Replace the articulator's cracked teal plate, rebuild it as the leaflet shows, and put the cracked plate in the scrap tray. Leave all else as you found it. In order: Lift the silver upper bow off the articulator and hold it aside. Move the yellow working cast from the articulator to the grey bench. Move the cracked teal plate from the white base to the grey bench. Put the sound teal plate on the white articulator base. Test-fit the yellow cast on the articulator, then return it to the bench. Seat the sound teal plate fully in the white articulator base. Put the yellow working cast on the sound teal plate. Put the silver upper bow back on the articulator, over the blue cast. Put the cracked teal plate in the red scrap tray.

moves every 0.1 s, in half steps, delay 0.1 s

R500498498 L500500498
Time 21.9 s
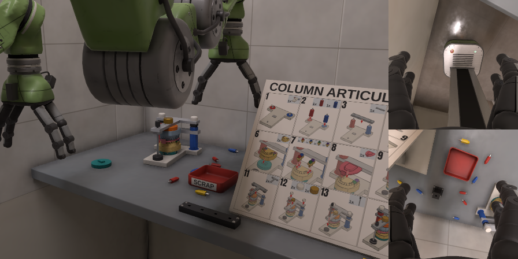C515 R519538466500600500403500523126t518426647i518574647m482574647r482426647e496494394 L418557427500600500597500477126t518574647i518426647m482426647r482574647e383521363

B503500499
B512499498
B524497496
B536496495
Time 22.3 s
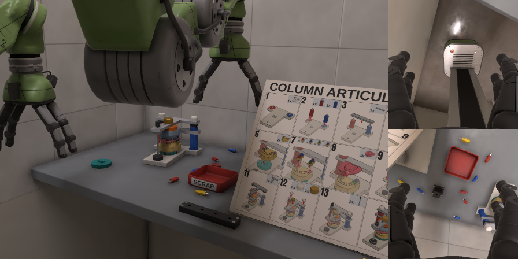C515 R520537467500600500403500523126t518426647i518574647m482574647r482426647e497493396 L419556428500600500597500477126t518574647i518426647m482426647r482574647e384521365

B544495493
B549494492
B550494492
L499498496 B547495492
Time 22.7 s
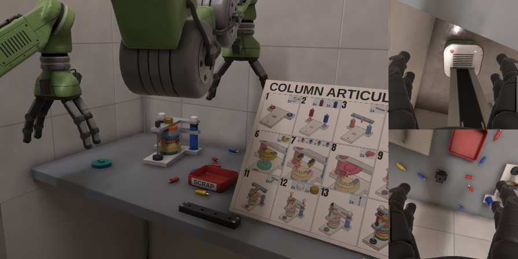C515 R530538484500600500403500525126t518426647i518574647m482574647r482426647e504493410 L427557447500600500597500475126t518574647i518426647m482426647r482574647e390521382

B541496493
B532496495
B521497497
hold
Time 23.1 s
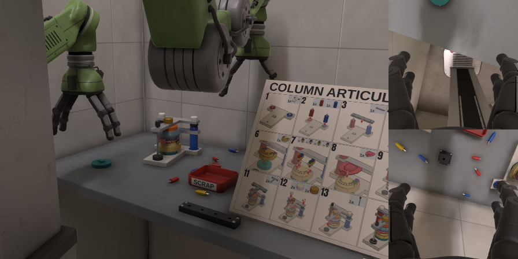C515 R537538496500600500404500527126t518426647i518574647m482574647r482426647e511493425 L434557461500600500596500473126t518574647i518426647m482426647r482574647e397521398

hold
hold
hold
hold
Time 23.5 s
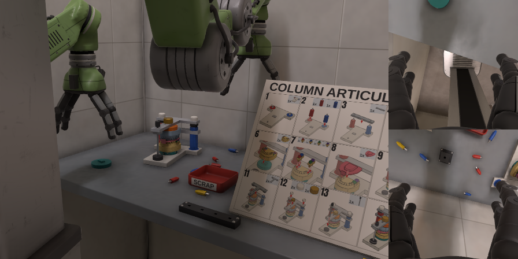C515 R538537496500600500404500527126t518426647i518574647m482574647r482426647e512493426 L435556462500600500596500473126t518574647i518426647m482426647r482574647e398521400

hold
hold
hold
hold
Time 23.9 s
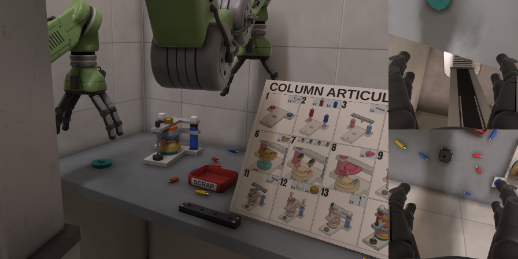C515 R538538498500600500404500527126t518426647i518574647m482574647r482426647e512493427 L436557463500600500596500473126t518574647i518426647m482426647r482574647e398521401

R495496495 L497498497500498500500t500499500i500501500m500501500r500499500
R477502499502502500500t500506500i500494500m500494500r500506500 L498500500500486500500t500494500i500506500m500506500r500494500
R456508506506502499500t500512500i500489500m500489500r500511500 L500500508500470500500t500488500i500512500m500512500r500488500
R425516511510504498500t500511500i500489500m500489500r500511500 L502502516500448500500t500489500i500511500m500511500r500489500
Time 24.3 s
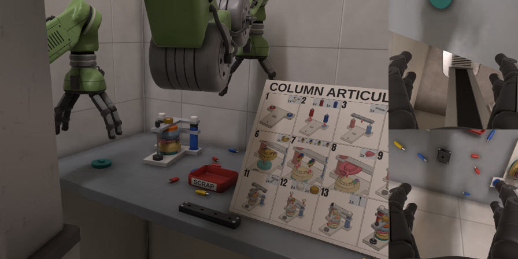C515 R536538497500600501404500528124t518430647i518570647m482570647r482430647e511494426 L435557463500600500598500479123t518570647i518430647m482430647r482570647e398521401

R398520513513506495500t500509499i500490499m500490499r500511499 L501502520502432500500t500491500i500511500m500511500r500489500
R378526516513508495500t500506500i500489500m500489500r500511500 L501502520502420500500t500494500i500511500m500511500r500489500
R370526516515508494500t500505500i500489500m500489500r500511500 L501500522502414500500t500495500i500511500m500511500r500489500
R370526516516508496500t500505500i500488500m500488500r500512500 L501502522500412500500t500495500i500511500m500511500r500489500
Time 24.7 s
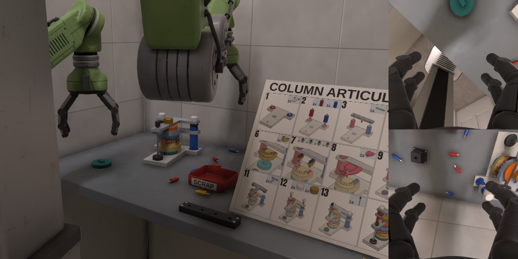C515 R515543501504599509405501532097t518442647i518555647m482555647r482445647e502503423 L436557467500600500596500528096t518558647i518445647m482445647r482555647e400523404

R370528516516508496500t500507500i500489500m500489500r500511500 L502502524500412500500t500493500i500504500m500504500r500496500
R378526516516508496500t500508500i500489500m500489500r500511500e446532490 L503502524500412500500t500492500i500504500m500504500r500496500
R389524516514508497500t500509500i500488500m500488500r500512500 L503502524502412500500t500492500i500503500m500503500r500497500
R416518511512506497500t500509500i500488500m500488500r500512500 L503502524502412500500t500496500i500514499m500514499r500486499
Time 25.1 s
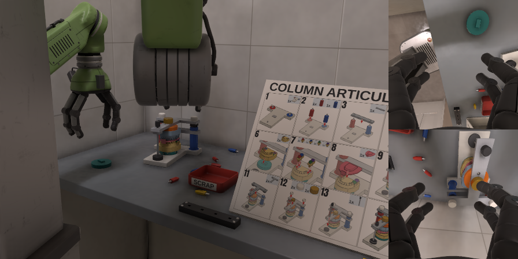C515 R489549505509598520407500538075t518451647i518542647m482542647r482458647e490512420 L436558473500600499561501579080t518549647i518452647m482452647r482548647e402523409

R444512507508504498500t500509500i500494500m500494500r500506500 L503500524500412500500t500502500i500501500m500501500r500499500
R473504500t500508500i500495500m500495500r500505500 L503500524500412500500t500501500i500501500m500501500r500499500
R491500498502500500500t500511500i500496500m500496500r500504500 L503500524500412500500t500498500i500495500m500495500r500505500
Rt500503500i500493499m500493499r500507499 L503502524502410500500
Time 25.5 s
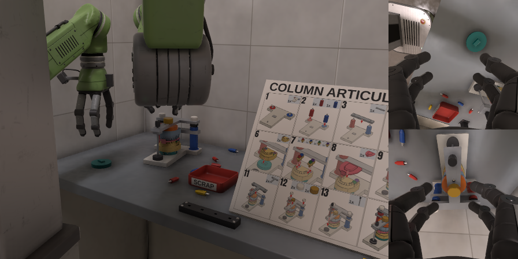C515 R479551507511597524409500540055t518462647i518533647m482533647r482467647e484515420 L437559478500600499502501600074t518548647i518457647m482457647r482543647e405523413

Rt500514497i500477494m500477494r500523494 L503502522500412502500
Rt500504500i500499500m500499500r500499500 L503502522500412502500
Ri500506501m500506501r500494501 L503500522500412500500
L503502522502416500500
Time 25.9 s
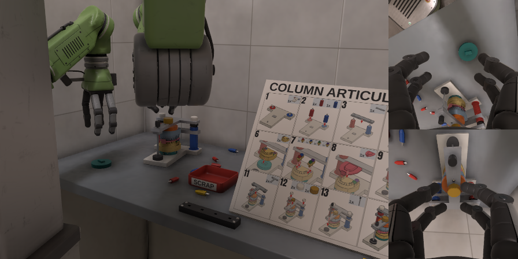C515 R479551507511596524408500540034t518472646i518522645m482522645r482478645e484515419 L437559483499600499443500582074t518545647i518455647m482455647r482545647e406524418

L503500520502422500500
L502500516502440500500
L502500510500460500500
L501498504500480500500
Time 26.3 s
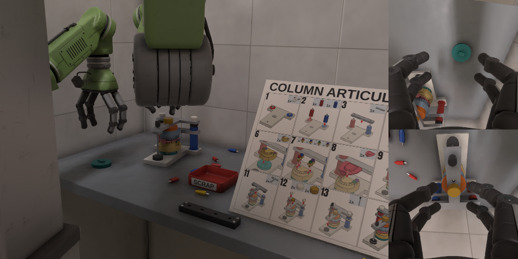C515 R479551507511597524408500540044t518470647i518530646m482530646r482470646e484515419 L438560488500600500411500545074t518545647i518455647m482455647r482545647e408525422

hold
hold
hold
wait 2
R501498498 L501498496
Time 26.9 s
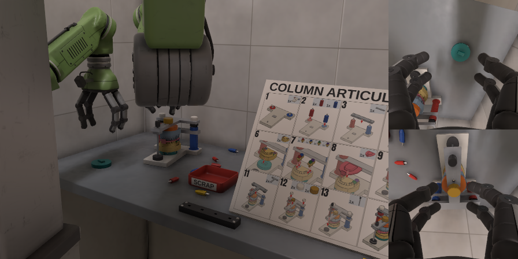C515 R479551507511597524408500540044t518470647i518530646m482530646r482470646e484515419 L438560488500600499408500540074t518545647i518455647m482455647r482545647e408525423

hold
hold
hold
R500512498
R500528500500498500500
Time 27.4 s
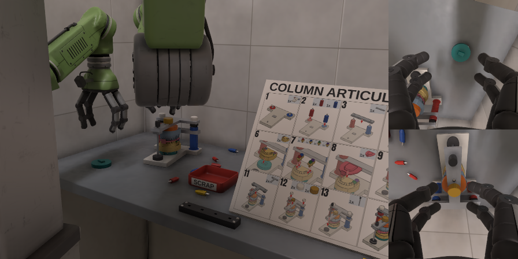C515 R479551507511596524408500540044t518470647i518530646m482530646r482470646e484515419 L438560488500600499408500540074t518545647i518455647m482455647r482545647e408525422

R500542500
R500544500
R500536498
R500524498
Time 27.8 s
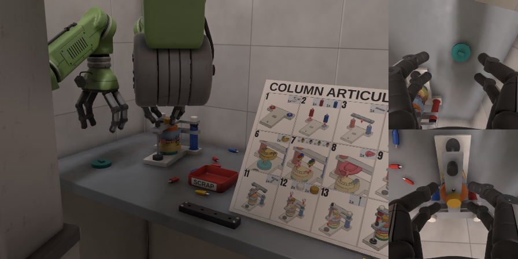C515 R479559507511597524408500539044t518470647i518530646m482530646r482470646e484519419 L438560488500600499408500540074t518545647i518455647m482455647r482545647e408525423

R501512496
hold
hold
hold
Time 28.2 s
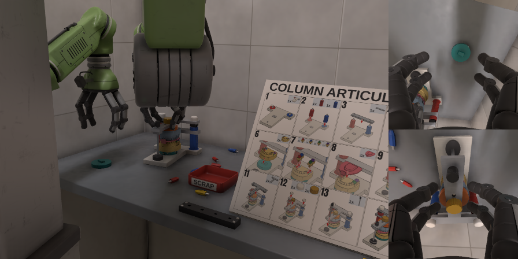C515 R479562507511597524408500539044t518470647i518530646m482530646r482470646e484521418 L438560488500600499408500540074t518545647i518455647m482455647r482545647e408524422

R500500498t500506500i500495500m500495500r500505500
Rt500512500i500489500m500489500r500511500
Rt500512500i500488500m500488500r500511500
Rt500506500i500488500m500488500r500511500
Rt500501500i500501500m500501500r500505500
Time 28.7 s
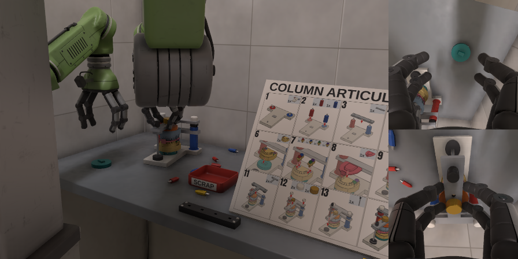C515 R479562507511597524408500539026t518480647i518522647m482522647r482479646e484521418 L438560488500600499408500540074t518545647i518455647m482455647r482545647e408524423

Rt500507497i500493497m500493497r500506497
Rt500516494i500481492m500481492r500519492
Rt500523490i500468485m500469485r500529486
Rt500523489i500467484m500467484r500530485
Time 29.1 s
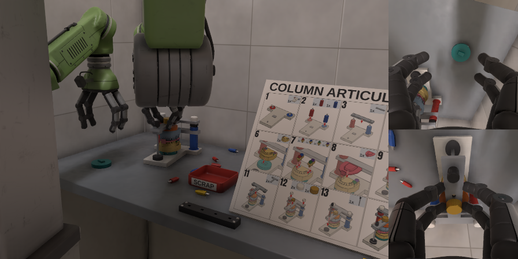C515 R479562507511597524408500539023t518482646i518521646m482520646r482482646e484521418 L438560488500600499408500540074t518545647i518455647m482455647r482545647e408525423

hold
R500490498
R500480498
R501476498
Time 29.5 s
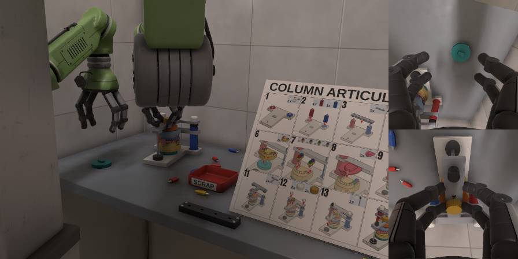C515 R479562507510597524408500539022t518483646i518520646m482520646r482482646e484521418 L438560488500600499408500540074t518545647i518455647m482455647r482545647e408525422

R501482498
R501490498
R500494498
hold
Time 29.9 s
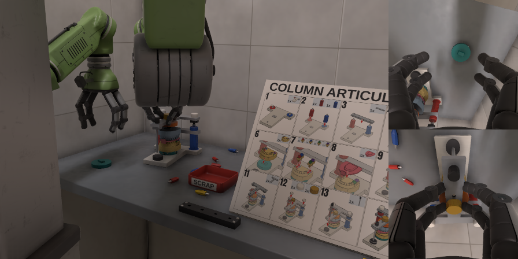C515 R479559507510597524408500539022t518483646i518520646m482520646r482482646e484519419 L438560488500600499408500540074t518545647i518455647m482455647r482545647e408524422

hold
R501480498
R505460495 L501498498
R517436492e500486502 L513498505e506492509
R535426484e503490505 L532500513e517486521
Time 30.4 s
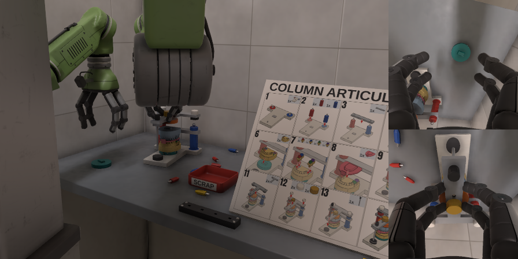C515 R479556507510597524408500539022t518483646i518520646m482520646r482482646e484518419 L438560488500600499408500540074t518545647i518455647m482455647r482545647e408524423

R564434475 L556500528e529480536
R589456467e519490494 L573500539e542478550
R602480462 L587498548502498500500e553480560
R605494459 L596500550e558486565
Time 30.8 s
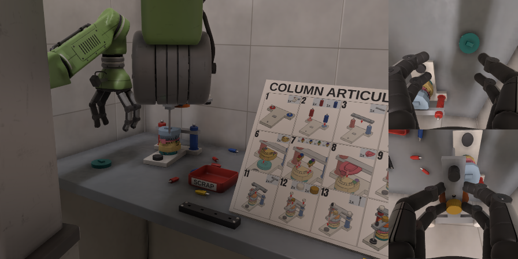C515 R490543503510596524408500539022t518483646i518520646m482520646r482482646e489516418 L448560493499600499408500540074t518545647i518455647m482455647r482545647e414520429

R600496460 L597498554
R588496465 L594498552
R567496472 L587498548
R544498479e515466474 L577498542e534490531
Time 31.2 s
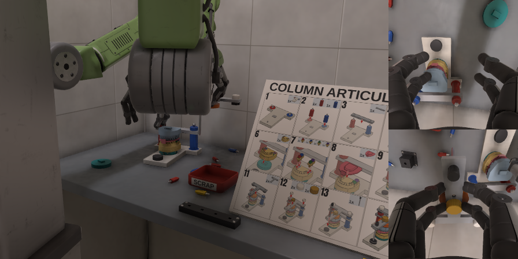C515 R511543496510597524408499539022t518483646i518520646m482520646r482482646e496518412 L467560505499600499408499539074t518545647i518455647m482455647r482545647e427516443

R522496489e504466481 L559498532e541474536
Re503484495 L540496522e529474526
L519500510e513490513
Le503502505
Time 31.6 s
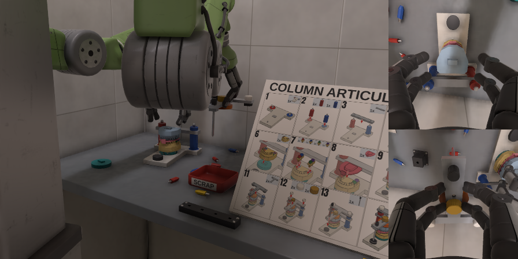C515 R517543493510597524408500539022t518483646i518520646m482520646r482482646e498514409 L481560512499600499408499539074t518545647i518455647m482455647r482545647e436510451

hold
hold
R497496497
hold
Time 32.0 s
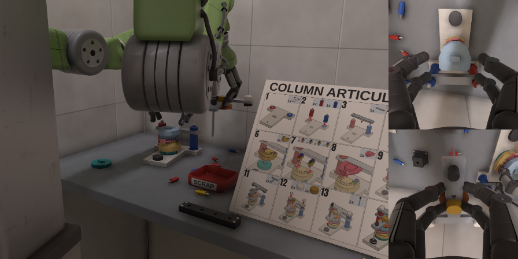C515 R517543493510597524408500539022t518483646i518520646m482520646r482482646e498515409 L482561513500600500408500539074t518545647i518455647m482455647r482545647e436510451

R497496497 L495498497
R495496497
hold
hold
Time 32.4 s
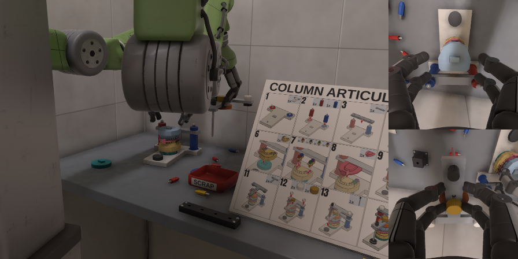C515 R517543493510597524408500539022t518483646i518520646m482520646r482482646e498515409 L481561512500600500408500540074t518545647i518455647m482455647r482545647e436511451

hold
L496516499
L494534499
L494550499
L496556499
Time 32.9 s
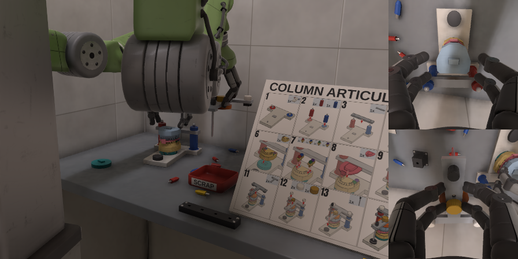C515 R517543493510597524408500539022t518483646i518520646m482520646r482482646e498515409 L481563513500600500408500540074t518545647i518455647m482455647r482545647e436512451

L498562499
L499558496
L499544496
L497530497
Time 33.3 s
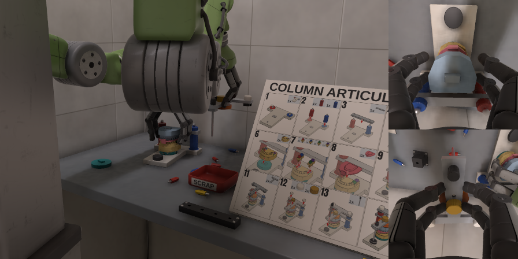C515 R517543493510597524408500539022t518483646i518520646m482520646r482482646e498515409 L481577513499600499408500539074t518545647i518455647m482455647r482545647e435517451

L498514499
hold
hold
hold
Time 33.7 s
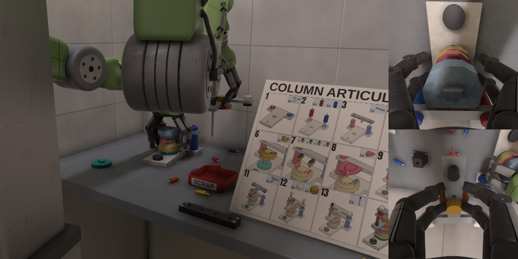C515 R517543493510597524408500539022t518483646i518520646m482520646r482482646e498515409 L481581513500600500408500539074t518545647i518455647m482455647r482545647e435519450

Lt500495500i500506500m500506500r500494500
Lt500489500i500511500m500511500r500489500
Lt500489500i500512500m500512500r500488500
Lt500488499i500512500m500512500r500488500
Lt500487500i500512500m500499500r500501500
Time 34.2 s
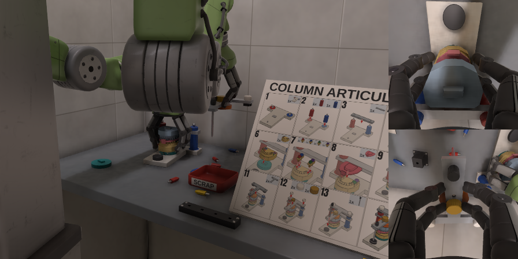C515 R517543493510597524408500539022t518483646i518520646m482520646r482482646e498515409 L481581513500600500408500540055t518536647i518464647m482462647r482537647e435519450

Lt500497500i500501500m500502500r500498500
Lt500495498i500509498m500512498r500488498
Lt500489496i500519494m500523495r500478495
Lt500484495i500525492m500528493r500474493
hold
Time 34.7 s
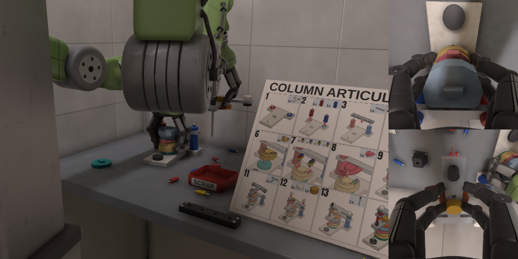C515 R517543493510597524408500539022t518483646i518520646m482520646r482482646e498515409 L481581513500600500408500540047t518531647i518468647m482463647r482536647e435519450

Li500523494m500526494
hold
L497492497
L497482497
L490474500
L475474506
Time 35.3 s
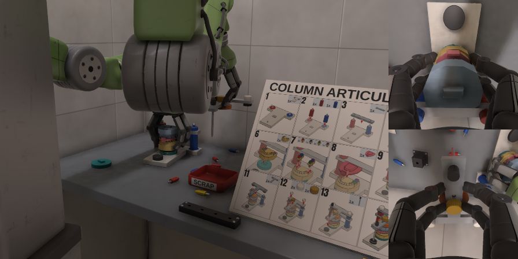C515 R517543493510597524408500539022t518483646i518520646m482520646r482482646e498515409 L481579513500600500408500540045t519530646i518469646m482464647r482536646e435519450

L454480513
Rt500521490i500467483 L433488520
L418494525
L412498529
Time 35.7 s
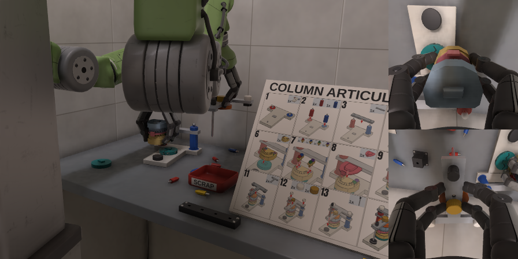C515 R517543493510597524408500539022t518482646i518520646m482519646r482482646e498515409 L471576516500600500408500540045t519530646i518469646m482464647r482536646e431519450

L420512527
L433532520
L454544513
L477542505
